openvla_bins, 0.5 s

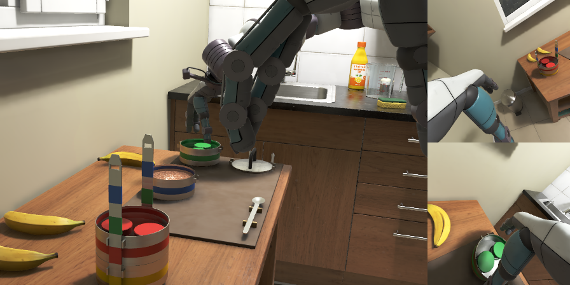R -43 -28 1426, -3 97 22, -33 -22 92, 119, tips 22 -19 149, 30 135 151, 6 135 152. L 95 -9 366, -5 96 26, 99 8 -9, 119, tips 22 14 152, 30 -130 154, 6 -130 154. Base. Camera 447, 5 -96 -26

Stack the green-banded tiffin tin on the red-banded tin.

128 130 129 128 128 128 255 128 128 128 128 128 128 128 128 128 128 128 128 128 128 128 255 128 128 128 128 128 128 128 128 128 128 128 128
